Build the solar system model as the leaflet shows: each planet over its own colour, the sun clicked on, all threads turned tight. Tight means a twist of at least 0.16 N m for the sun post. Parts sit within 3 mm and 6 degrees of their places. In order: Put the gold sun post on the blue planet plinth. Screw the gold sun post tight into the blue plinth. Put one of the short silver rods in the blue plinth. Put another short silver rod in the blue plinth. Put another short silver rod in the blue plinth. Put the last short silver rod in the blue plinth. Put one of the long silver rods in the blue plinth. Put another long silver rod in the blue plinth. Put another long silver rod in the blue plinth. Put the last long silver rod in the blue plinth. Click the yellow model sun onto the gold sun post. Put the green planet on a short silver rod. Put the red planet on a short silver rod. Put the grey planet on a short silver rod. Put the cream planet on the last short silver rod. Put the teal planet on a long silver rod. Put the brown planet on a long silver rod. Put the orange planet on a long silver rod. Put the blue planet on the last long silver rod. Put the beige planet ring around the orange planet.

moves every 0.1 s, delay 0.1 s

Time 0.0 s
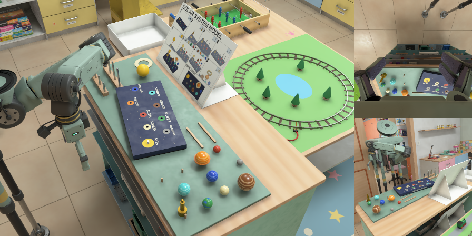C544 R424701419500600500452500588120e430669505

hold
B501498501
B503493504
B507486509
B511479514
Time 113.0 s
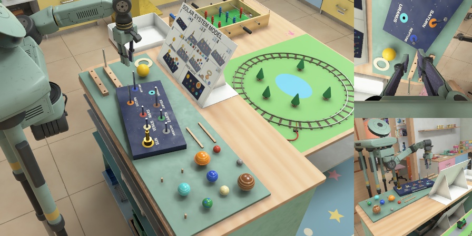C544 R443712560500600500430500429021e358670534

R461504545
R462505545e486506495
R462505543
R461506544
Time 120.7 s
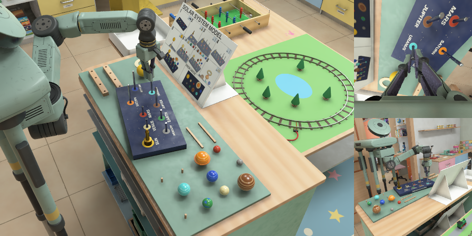C544 R468726546500600500430500428012e379673541

hold
hold
hold
R500488500
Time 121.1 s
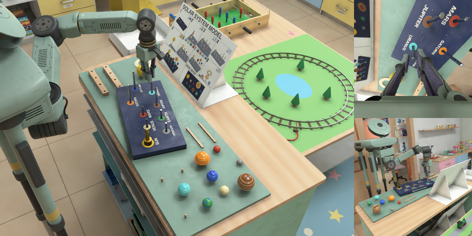C544 R468726546500600500430500428018e379673541

R500477501500500500540
R499472504500500500540
R497477510500500500540
R493488524500500500540
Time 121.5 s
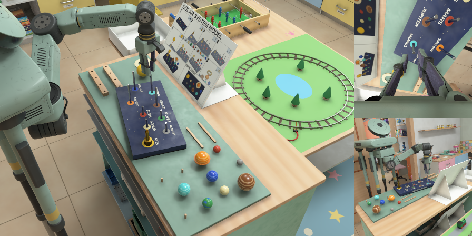C544 R468717547500600500430500428027e379670540

R488498537500500500539
R486508545
R486512547
R485517548
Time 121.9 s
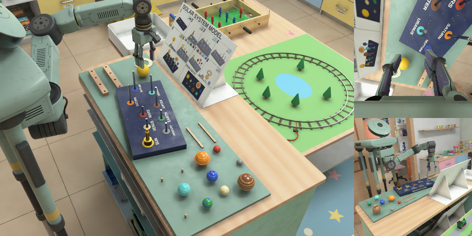C544 R463717563500600500430500429062e377671540

R486520545
R489522535
R492524525
R496524514
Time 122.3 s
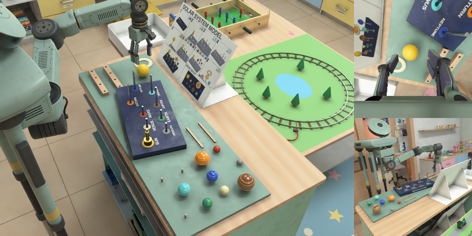C544 R458727580500600499430499429070e377678542

R498522507
R499514502
hold
R500500500
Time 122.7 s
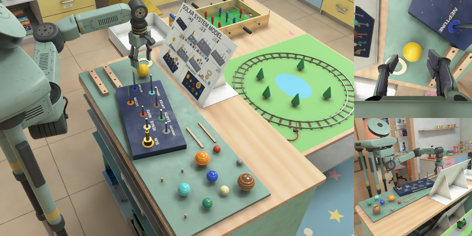C544 R457733582500600500430500428070e376681543

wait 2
R501507500
R501514501
R501520501
R500521500
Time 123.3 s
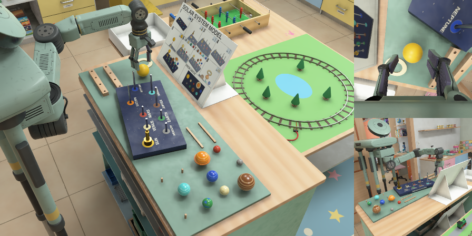C544 R458735582500600500430500428070e376683543

R500520499
R500516500
R500510501
hold
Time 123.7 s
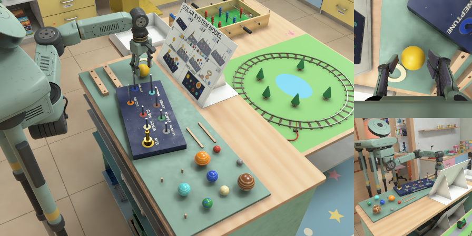C544 R458744582500600500430500428070e376687544

hold
R500500500500500500460
R500500500500500500460
R500500500500500500460
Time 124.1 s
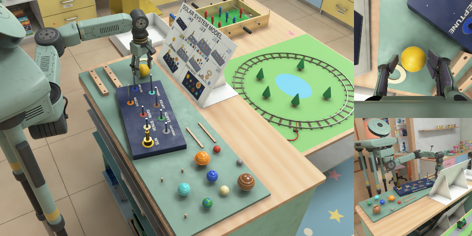C544 R458745582500600500430500428067e376687544

R500500499500500500460
R500500500500500500460
R500500500500500500490
R500500500500500500490
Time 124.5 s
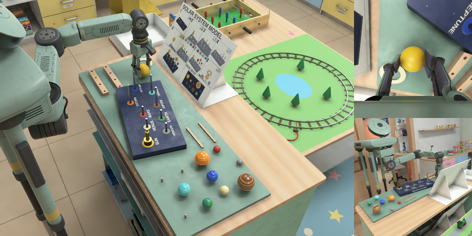C544 R458744582500600500430500428054e376687544

R500500500500500500490
R500500500
hold
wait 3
R500486500
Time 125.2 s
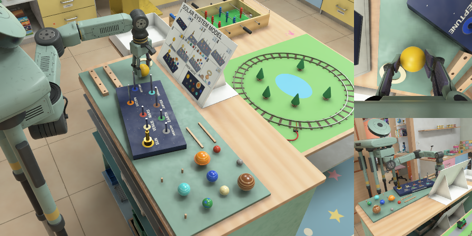C544 R458744582500600500430500428054e376687544

R500471500
R500455500
R500447499
R501444495
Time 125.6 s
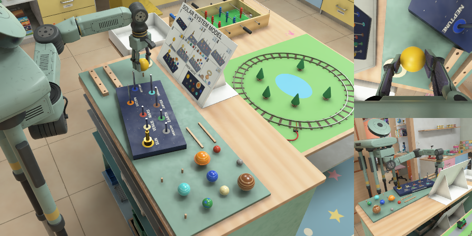C544 R458734582500600500430500428054e376682543

R502450488
R503464472
R505477457e492481491
R505489447
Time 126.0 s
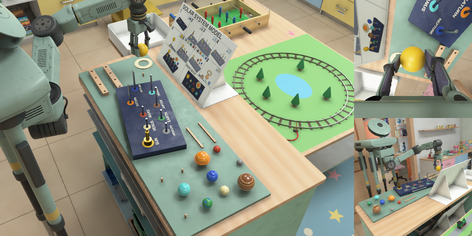C544 R458713574500600500430500428054e376670539

R506497443
R506501441
R506501441
R506501441
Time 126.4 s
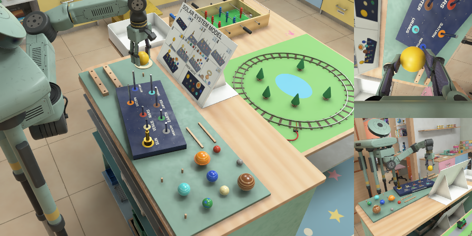C544 R461711554500600501430501428054e373667537

R506501441e505505504
R506500442e509506505
R507501442
R507501442
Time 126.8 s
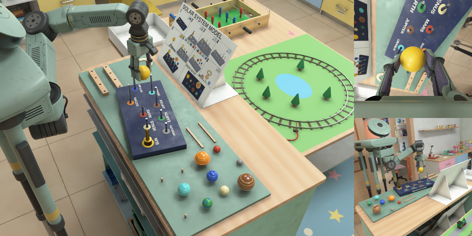C544 R463711530500600501430501428054e374666537

R507501440e522502505
R506501440e527504506
R507501440e532505506
R506500441e537501502
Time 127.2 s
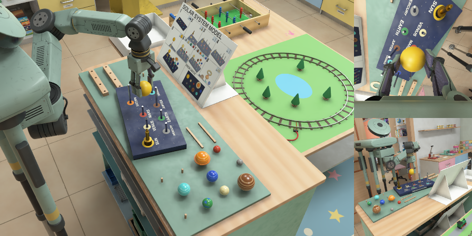C544 R466712505500600501430501428054e383665538

R506501442e540499499
R506506445e544504500
R506512451e541504498
R504519465e530506499
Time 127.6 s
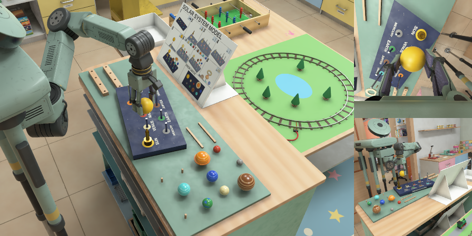C544 R468712482500600501430500428054e399665538

R502521482e518512502
R501514493e509513504
hold
R500500500
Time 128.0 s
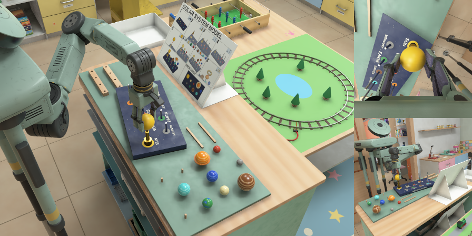C544 R469720472500600500430500428054e409668538

hold
hold
hold
R500501500
R500502501
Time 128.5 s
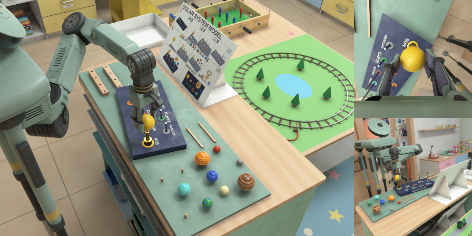C544 R469720472500600500430500428054e409669538

R500504501
R500505501
R500505500
R500504500
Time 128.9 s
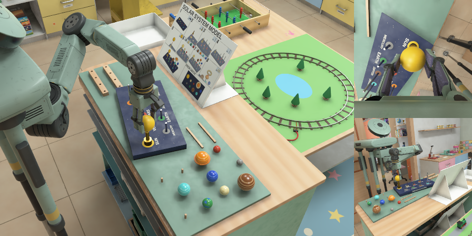C544 R469722472500600500430500428054e408669539

R500505500
R500506500
R500505500
R500504500
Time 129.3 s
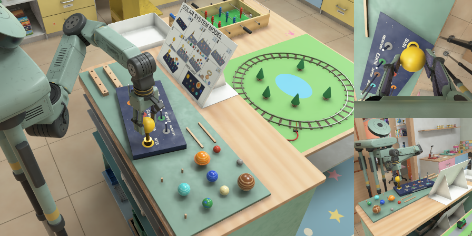C544 R469724472500600500430500428054e409670539

hold
R500501500
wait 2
R500503500
R500505500
R500508500
R500510500
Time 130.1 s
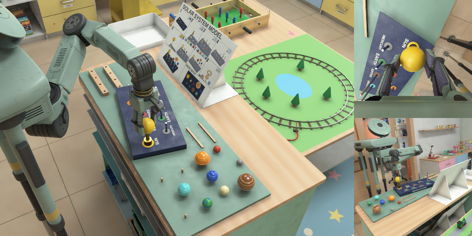C544 R469724472500600500430500428054e409670539

R500510500
hold
R500506500
R500503500
R500501500
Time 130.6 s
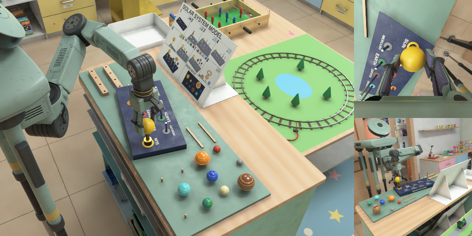C544 R469724472500600500430500428054e409671539

R500498500
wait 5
R500500500
hold
hold
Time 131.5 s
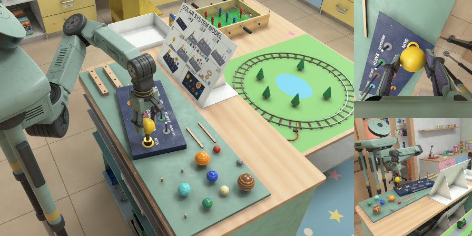C544 R469724472500600500430500428054e409670539

hold
R500500500500500500514
hold
hold
hold
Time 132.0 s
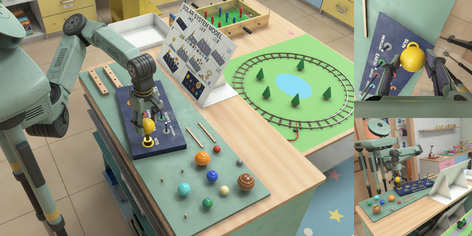C544 R469724472500600500430500428061e409670539

hold
hold
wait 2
R500486500
R501473500500500500478
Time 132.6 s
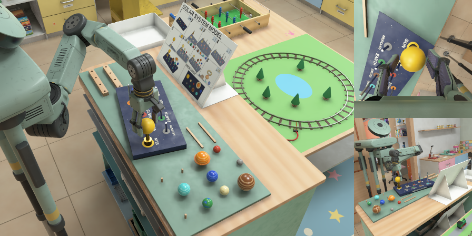C544 R469724472500600500430500428068e409670539

R502468497
R505472493
R515484482e528495490
R524497470e547503487
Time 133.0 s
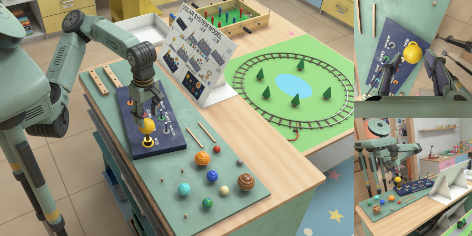C544 R470712470500600500430500428054e409666537

R530508462e553501481
R532514459e555505478
R533516458e557513475
R534518457e552511472
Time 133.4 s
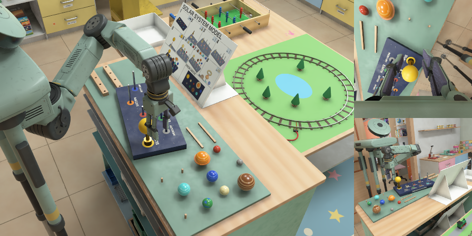C544 R483715455499600500430500428046e430666530

R533518457e545504468
R532516458e540502466
R533516458
R534517458
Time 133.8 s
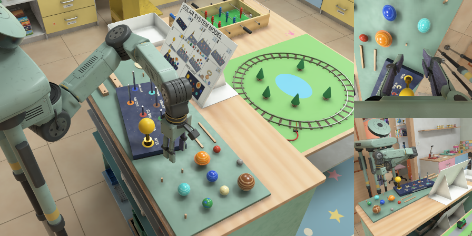C544 R496722437499600500430499428046e450669517

R533517459
R533517459
R533518459
R531519460
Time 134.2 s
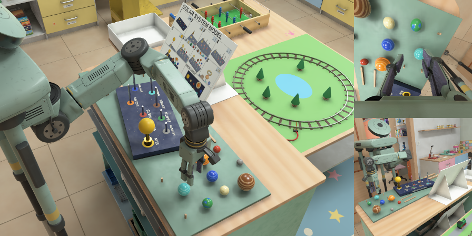C544 R512730418499600500430499428046e467673496

R525522468
R517521479
R509514490
R504506497500500499500
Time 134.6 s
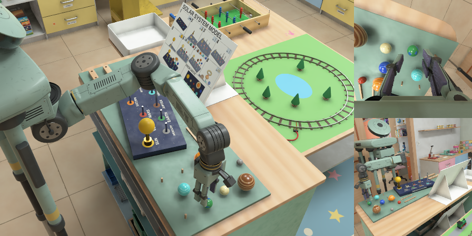C544 R519737408499600500430499428046e473677486

hold
hold
hold
R500508500
R501517500
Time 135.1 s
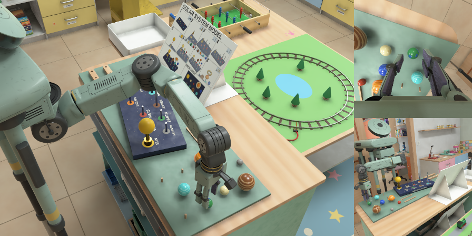C544 R520738408500600500430500428046e473678485

R501523500
R500521500
R500513500
hold
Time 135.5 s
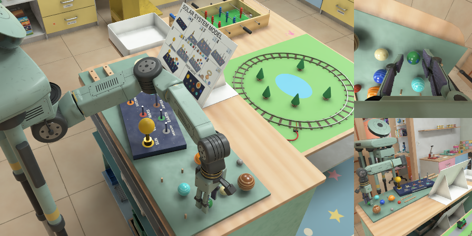C544 R520747408500600500430500428046e474682486

hold
R500500500500500500460
R500500500500500500460
R500500500500500500460
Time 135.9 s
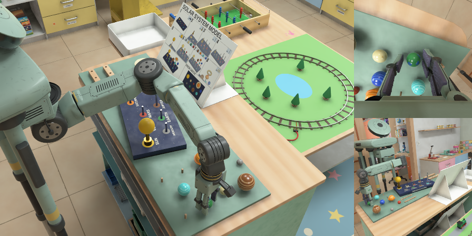C544 R520747408500600500430500428045e474682486

R500500500500500500460
hold
hold
hold
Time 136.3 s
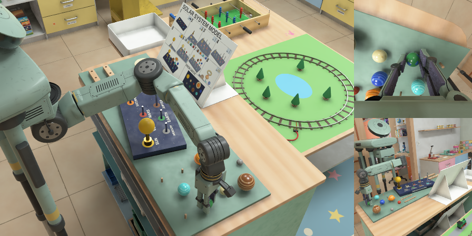C544 R520747408500600500430500428032e474682486

hold
hold
hold
R500487501
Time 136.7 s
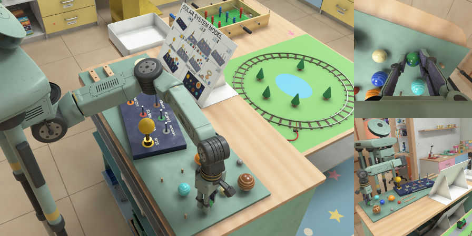C544 R520747408500600500430500428031e474682486

R499473503
R496464511
R491465522
R485475536
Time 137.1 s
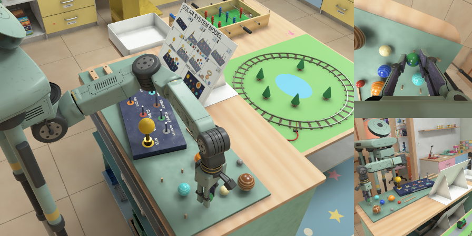C544 R519738410500600500430500428031e473678487

R481485547
R479493552
R478495552
R478497553
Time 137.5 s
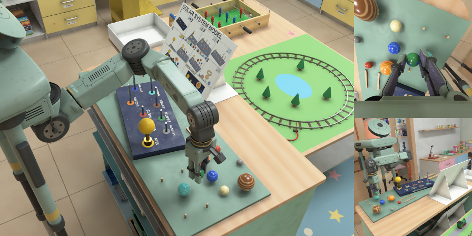C544 R512731427501600500430500428031e463673503

R478497554
R479497553e463505539
R479497553
R479497553
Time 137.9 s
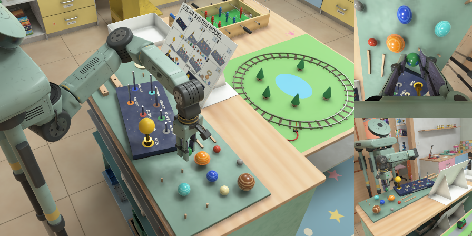C544 R502729452501600500430500428031e444674524

R478496553
R478496552500500500500
R478497553
R479497553
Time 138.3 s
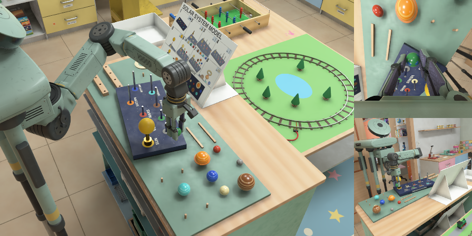C544 R493727473501600500430500428031e425676536

R479497553
R479498553
R480500550
R484506540
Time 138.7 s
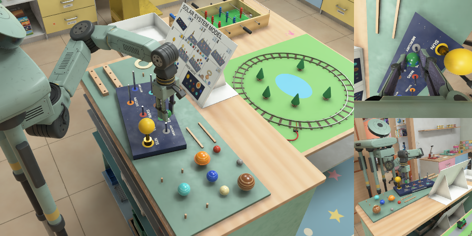C544 R485726495501600500430500428031e406680543

R489510527
R495508513
R499503505
R500501501
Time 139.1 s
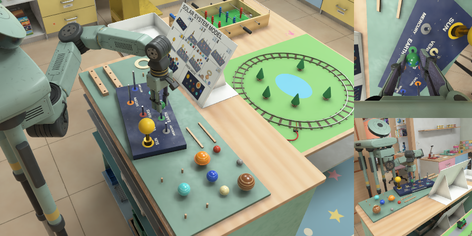C544 R481729505501600500430500428031e400682544

hold
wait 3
R501501499
R501503499
R501505500
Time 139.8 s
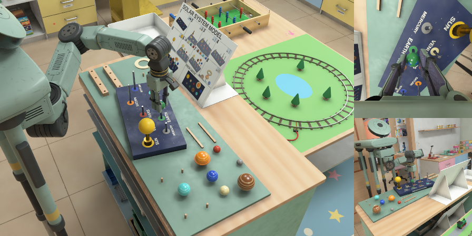C544 R481729505500600500430500428031e400682544

R500505500
R500505500
R500505500
R500506500
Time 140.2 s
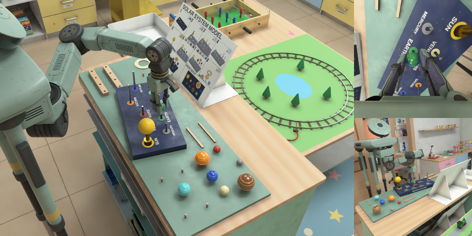C544 R481731505500600500430500428031e400683544

R500506500
R500505500
R500504500
hold
